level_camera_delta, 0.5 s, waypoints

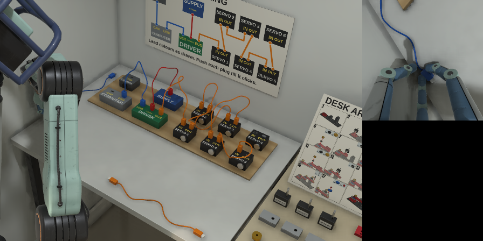R -389 1133 1386, 6 93 36, -15 37 -92, 21, tips 0 -23 147, 15 7 148, -14 7 148. Base. Camera 1152, 3 64 77, 100 -5 0

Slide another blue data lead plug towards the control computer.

R519502482500503500506t500501500i503504502m497504502 B500500500
